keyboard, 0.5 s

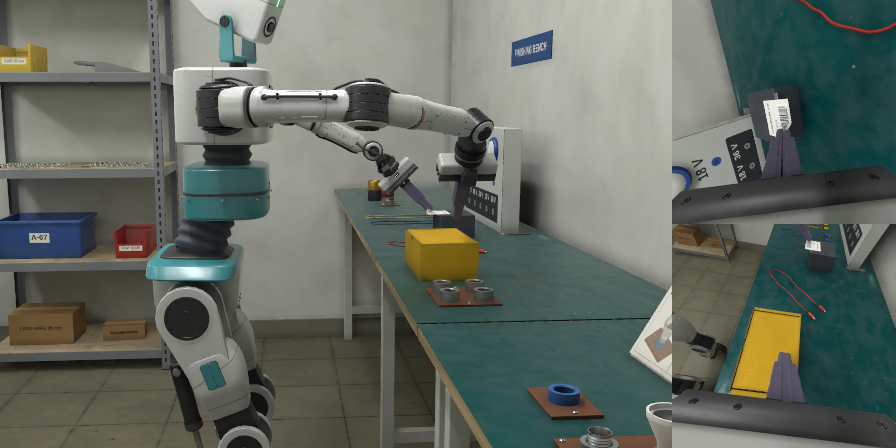R 290 238 1736, -4 81 59, 100 0 7, 0. L 296 303 2330, 70 71 6, -71 70 -2, 0. Base. Camera 393, 0 15 99, 100 0 0

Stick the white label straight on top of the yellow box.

R> f1 s1 L> a1 r4 s2 i8 j1
